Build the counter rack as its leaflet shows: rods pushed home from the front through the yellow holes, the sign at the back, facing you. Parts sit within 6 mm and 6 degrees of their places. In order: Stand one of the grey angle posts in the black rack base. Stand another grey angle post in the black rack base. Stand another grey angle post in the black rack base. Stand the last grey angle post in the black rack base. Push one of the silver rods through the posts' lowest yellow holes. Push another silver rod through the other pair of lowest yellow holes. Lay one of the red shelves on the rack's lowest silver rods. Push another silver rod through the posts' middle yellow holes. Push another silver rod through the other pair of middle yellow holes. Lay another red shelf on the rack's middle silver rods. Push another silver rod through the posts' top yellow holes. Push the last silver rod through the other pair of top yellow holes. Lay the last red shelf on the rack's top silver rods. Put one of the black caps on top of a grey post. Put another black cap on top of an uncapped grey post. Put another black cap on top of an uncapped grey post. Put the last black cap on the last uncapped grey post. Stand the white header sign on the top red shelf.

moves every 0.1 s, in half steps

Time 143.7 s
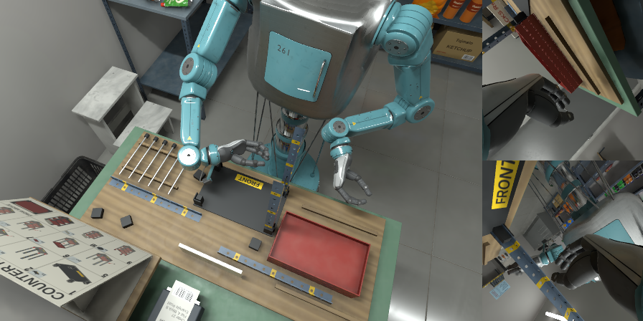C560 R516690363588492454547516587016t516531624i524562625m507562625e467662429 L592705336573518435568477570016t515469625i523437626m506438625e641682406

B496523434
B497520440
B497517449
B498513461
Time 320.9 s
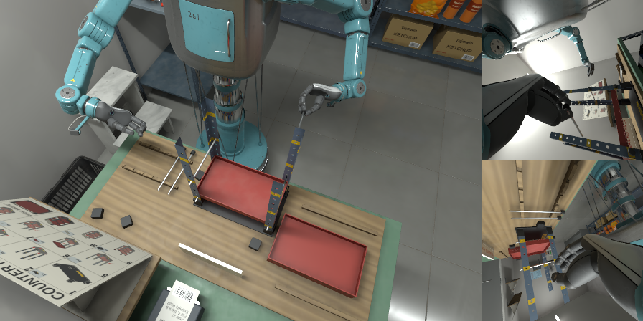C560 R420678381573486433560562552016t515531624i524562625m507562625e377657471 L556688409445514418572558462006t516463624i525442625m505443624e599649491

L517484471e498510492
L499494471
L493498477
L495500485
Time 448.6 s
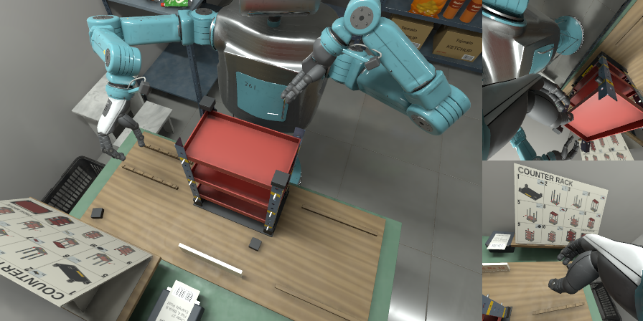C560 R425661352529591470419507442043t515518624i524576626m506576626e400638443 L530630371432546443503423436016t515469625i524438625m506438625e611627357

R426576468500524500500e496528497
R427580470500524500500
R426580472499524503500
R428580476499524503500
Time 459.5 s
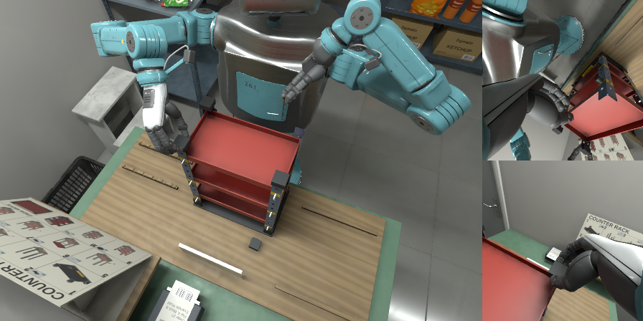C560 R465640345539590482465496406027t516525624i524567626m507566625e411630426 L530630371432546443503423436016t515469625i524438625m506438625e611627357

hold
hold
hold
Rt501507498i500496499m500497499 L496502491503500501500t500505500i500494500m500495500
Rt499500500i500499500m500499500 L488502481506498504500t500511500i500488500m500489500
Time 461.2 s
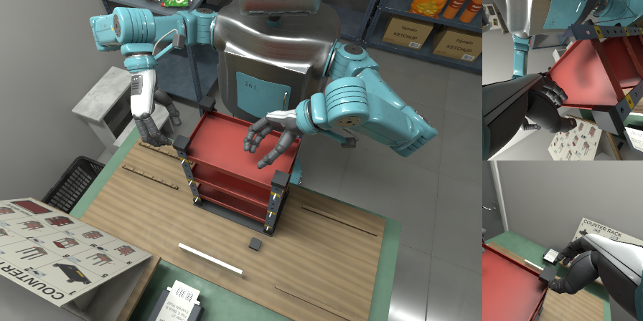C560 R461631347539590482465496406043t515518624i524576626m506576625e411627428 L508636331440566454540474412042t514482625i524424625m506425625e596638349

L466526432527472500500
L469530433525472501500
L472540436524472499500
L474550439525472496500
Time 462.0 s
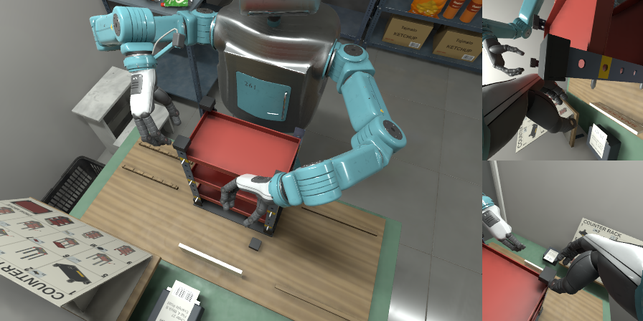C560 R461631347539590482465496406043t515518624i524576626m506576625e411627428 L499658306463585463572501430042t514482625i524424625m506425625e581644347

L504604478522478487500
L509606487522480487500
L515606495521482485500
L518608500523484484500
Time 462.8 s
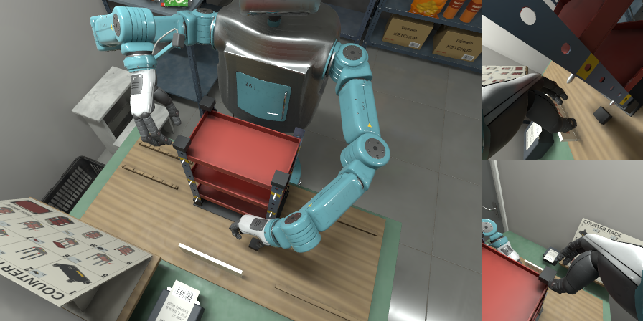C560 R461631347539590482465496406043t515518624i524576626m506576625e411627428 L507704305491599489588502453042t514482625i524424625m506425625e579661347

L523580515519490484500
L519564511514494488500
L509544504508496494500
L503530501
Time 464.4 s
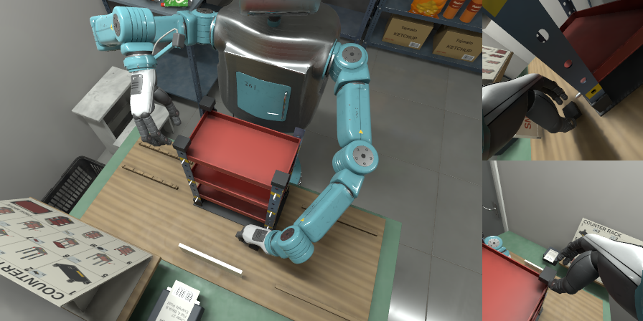C560 R461631347539590482465496406043t515518624i524576626m506576625e411627428 L511725308500600500591500458042t514482625i524424625m506425625e576669348

L502522499
L500512500
L500504500
hold
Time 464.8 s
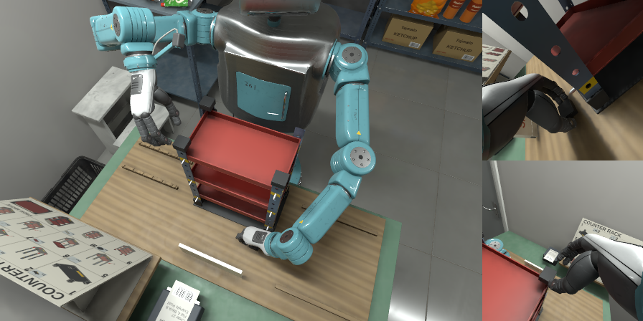C560 R461631347539590482465496406043t515518624i524576626m506576625e411627428 L511728308500600499591500458042t514482625i524424625m506425625e576671349

hold
Lt501493500i500504500m500505500
hold
Li500504500m500505500
Lt500495500i500504501m500505500
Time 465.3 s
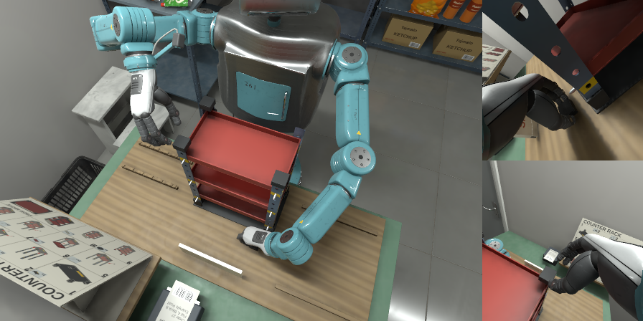C560 R461631347539590482465496406043t515518624i524576626m506576625e411627428 L511728308500600499591499458032t515475625i524428625m506430625e576671349

Lt500496500m500505500
Lt500501500i500505500m501500500
Lt500499499i500502499m500501499
Lt500492498i500504499m500504498
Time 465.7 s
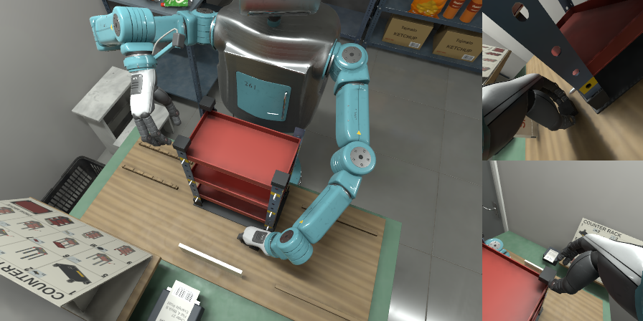C560 R461631347539590482465496406043t515518624i524576626m506576625e411627428 L511728308500600499591499458030t515476625i524431625m506431625e576671349

Lt501484497i499505499m500507498
Lt501481495i499508498m500508497
Lt501483496
hold
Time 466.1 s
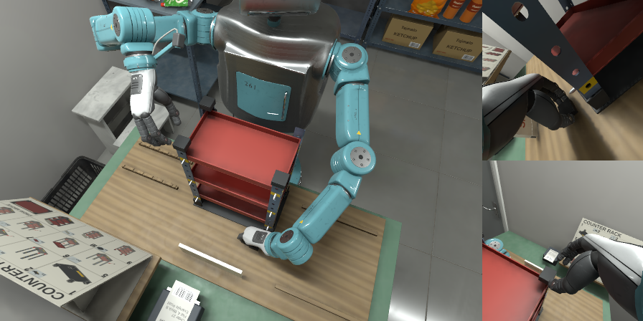C560 R461631347539590482465496406043t515518624i524576626m506576625e411627428 L511728308500600499591499458027t515473624i524432625m507431625e576671349

Lm499509497
hold
hold
Lt502484495
hold
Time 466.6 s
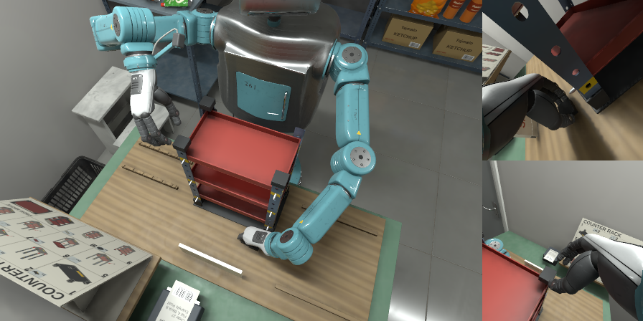C560 R461631347539590482465496406043t515518624i524576626m506576625e411627428 L511728308500600499591499458027t515474625i524432625m506432625e576671349

hold
Lm500508498
Lt501484496
Lt500484496
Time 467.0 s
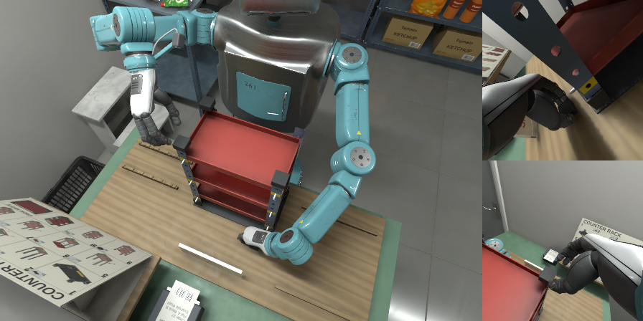C560 R461631347539590482465496406043t515518624i524576626m506576625e411627428 L511728308500600499591499458027t516474624i524432625m506432625e576671349

hold
hold
hold
L500490500
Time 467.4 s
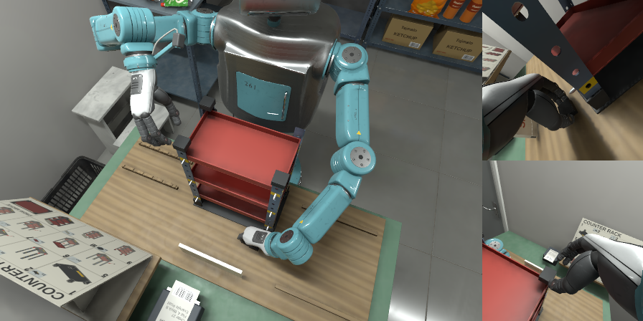C560 R461631347539590482465496406043t515518624i524576626m506576625e411627428 L511728308500600499591499458027t515474624i524432625m506432625e576671349

L500478500
L499460498501500502500
L499442498502500504500
L496428496499496507500
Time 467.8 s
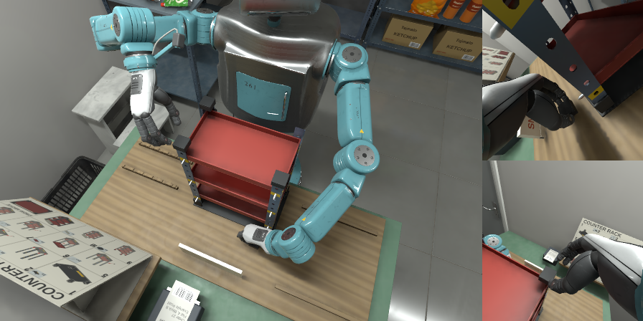C560 R461631347539590482465496406043t515518624i524576626m506576625e411627428 L511722308500600500591500458027t515474624i524432625m506432625e577667348

L490416489496492511500
L485406487494488514500
L483396488493486517500
L484390490495486516500
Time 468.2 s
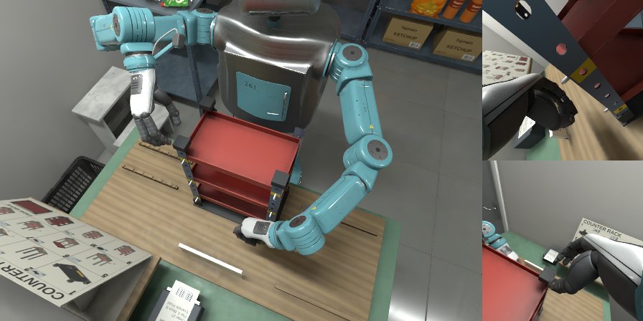C560 R461631347539590482465496406043t515518624i524576626m506576625e411627428 L507701306490599495594508466027t515474624i524432625m506432625e583660347

L486390494496488515500
L487390500497490513500
L487390506499492512500
L487390513498494510500
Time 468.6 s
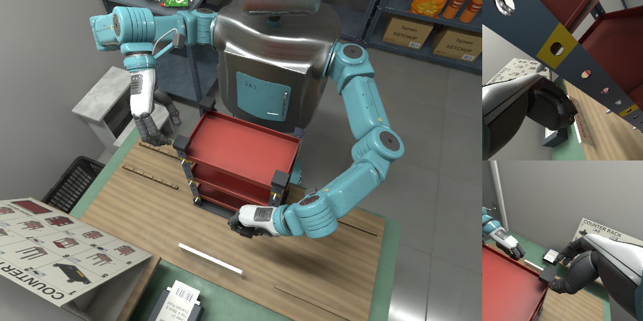C560 R461631347539590482465496406043t515518624i524576626m506576625e411627428 L504677305481598492595516473027t515474624i524432625m506432625e585651346

L485392519497494508500
L484394526498494505500
L484396535502496504500
L488400548
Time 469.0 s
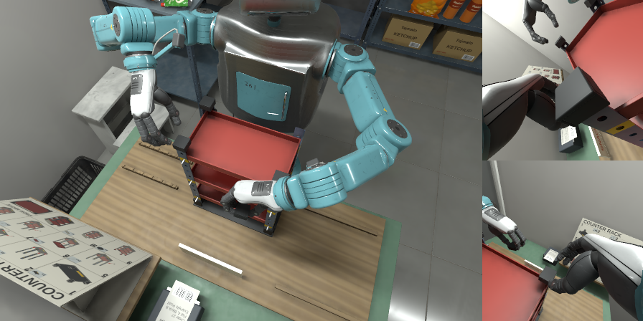C560 R461631347539590482465496406043t515518624i524576626m506576625e411627428 L501657309477597490595520476027t515474624i524432625m506432625e584641347

L497406557502500499500
L513416565503500496500
L530426572506502495500
L547438575507504492500
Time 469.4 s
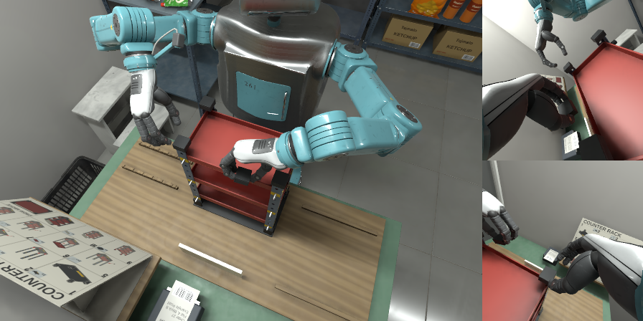C560 R461631347539590482465496406043t515518624i524576626m506576625e411627428 L503636324479597492595519476027t515474624i524432625m506432625e587632349

L558448576509504491500
L566456574508506489500
L574464572507508487500
L581474567506510486500
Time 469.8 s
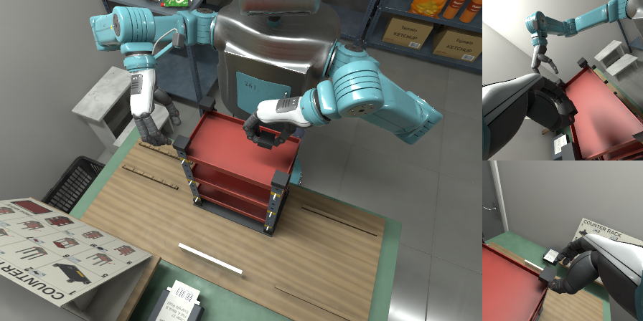C560 R461631347540590482465496406043t515518624i524576626m506576625e411627428 L514627338485599497596514474027t515474624i524432625m506432625e596627352

L582486562505514484500
L575498547504518485500
L562508529500518487500
L538524514500514491500
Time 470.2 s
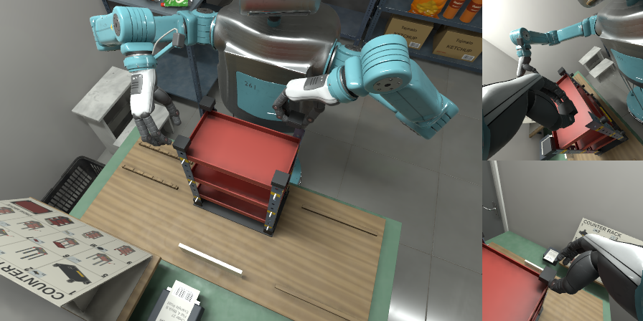C560 R461631347539590482465496406043t515518624i524576626m506576625e411627428 L532625351496600500593504464027t515474624i524432625m506432625e604627354

L519534506502508495500
L507534501
L502528499
L500516500
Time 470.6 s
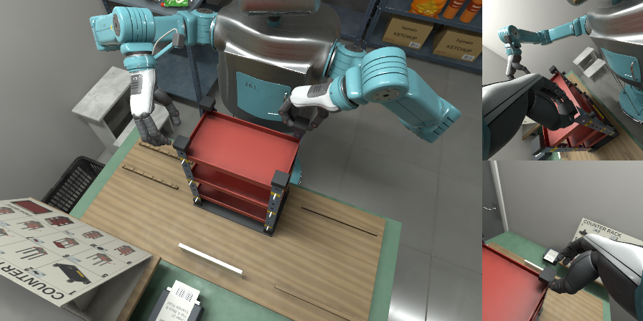C560 R461631347539590482465496406043t515518624i524576626m506576625e411627428 L535632352498600501592502460027t515474624i524432625m506432625e607631354

hold
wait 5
L500502500498500501500
L500508500496500502500
L500512500495500503500
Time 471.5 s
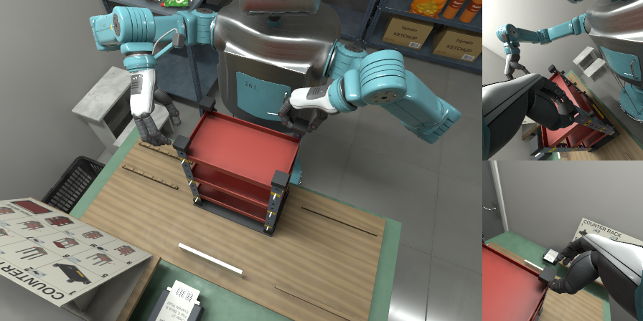C560 R461631347539590482465496406043t515518624i524576626m506576625e411627428 L535633352498600500592502460027t515474624i524432625m506432625e608631354

L500512500495502503500
L500510500495502503500
L501508502
L501506502
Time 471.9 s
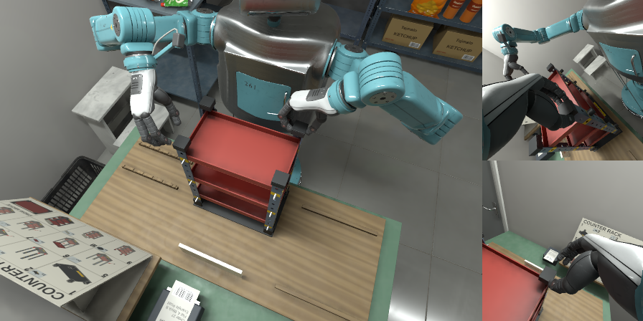C560 R461631347539590482465496406043t515518624i524576626m506576625e411627428 L535636352496600496591502459027t515474624i524432625m506432625e610633355

L500508500
L500510500
L500512500
L500512500
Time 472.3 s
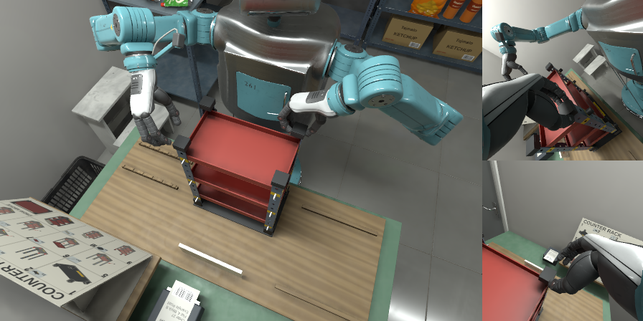C560 R461631347539590482465496406043t515518624i524576626m506576625e411627428 L535637352496600496591502459027t515474624i524432625m506432625e611634355

L500512500
L500512500
L500512500
L500508500
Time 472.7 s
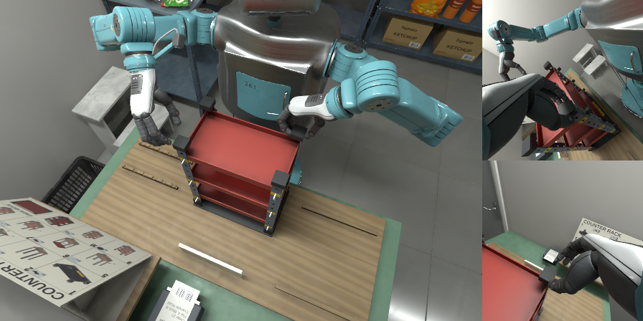C560 R461631347539590482465496406043t515518624i524576626m506576625e411627428 L535640352496600496591502459027t515474624i524432625m506432625e612635355

hold
hold
R496496502497498499500 Lt502490498i499505499m500505499
R490488507 Lt500498500i500501500m500501500
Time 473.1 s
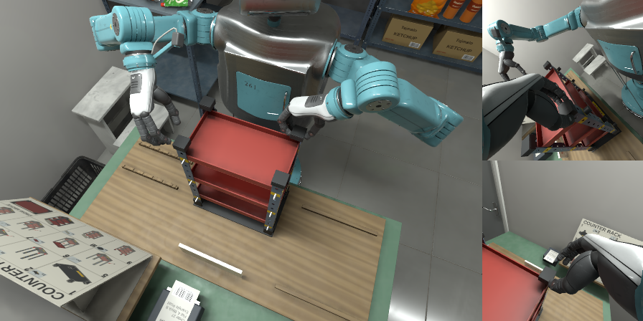C560 R460630347540590481466495406043t515518624i524576626m506576625e411628428 L535640352496600496591502459028t515474624i524432625m507431626e612635355

R480474514495496498500 Lt500501500i500499500m500499500
R474462520493494499500 Lt500501500i500498500m500499500
R470458524493492499500 Lt500502500i500498500m500498500
R471460523492492497500e488490529 L500500500t500502500i500497500m500497500
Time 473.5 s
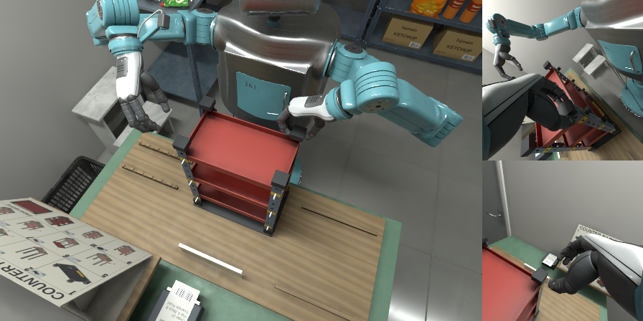C560 R455623351542588479470491405043t515518624i524576626m506576625e408627432 L535640352496600496591502459032t515476624i524429625m507429626e612636355

R479470517495494498500e491492522 L500490500t500507500i500494500m500494500
R487480511497496499500 L500476500t500506500i500496500
R494492505 L503458501i500497500
L503446501m500499499
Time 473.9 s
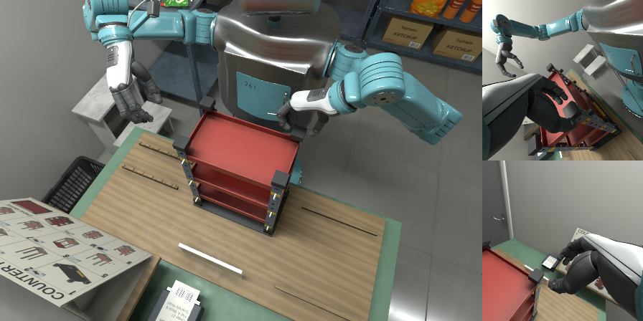C560 R452619353543588478472489405043t515518624i524576626m506576625e407626435 L535634352496600496591502459043t514482624i524425625m507424626e610633355

L506450499504494507500t501500500e499474507
L511466495507488514500
L520484486511486521500
L527500478514484529500
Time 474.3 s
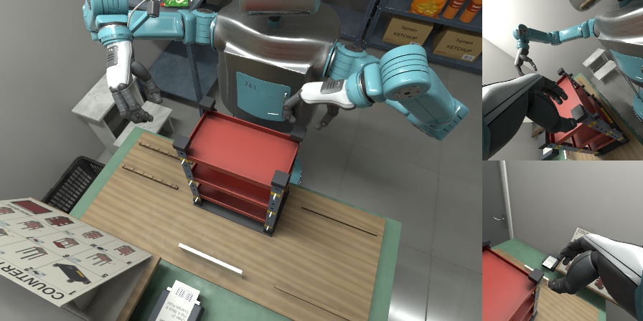C560 R452619353543588478472489405043t515518624i524576626m506576625e407626435 L538628350484599501593515467043t515482624i524424625m507424625e613632357

L533516468514484533500
L538526461514486533500
L540536455514486533500
L538544452514484533500
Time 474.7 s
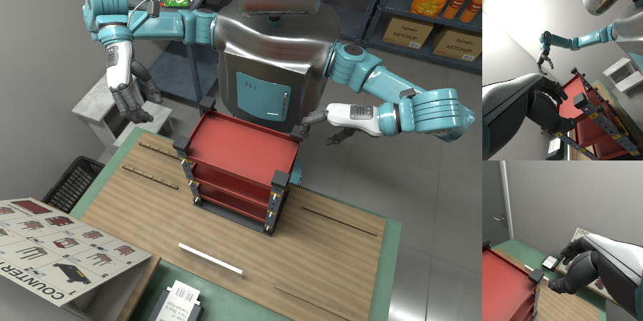C560 R452619353543588478472490405043t515518624i524576626m506576625e407626435 L545634342460591508589541481043t515482624i524424625m507424625e627643363

L538550450514482533500
L535552449513482531500
L530556449513482531500
L523558448512480532500
